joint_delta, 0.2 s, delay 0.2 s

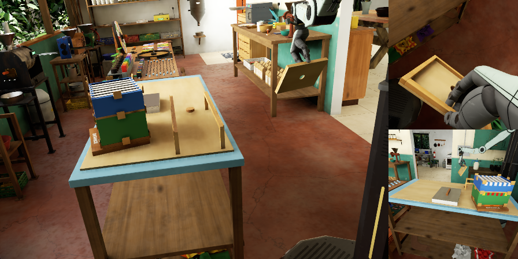R joints 43 44 52 -5 -106 -27, 475 -402 1034, -71 23 -66, 63 -20 -75, 6, tips 19 43 148, 30 68 150, 8 69 149, -14 51 68. Torso joints 837. Base. Camera -383 1007 1403, 72 -56 -40, -64 -76 -8

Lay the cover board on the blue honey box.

R407483570520488484494t504527489i497484493m499486493r500500500 B500500500
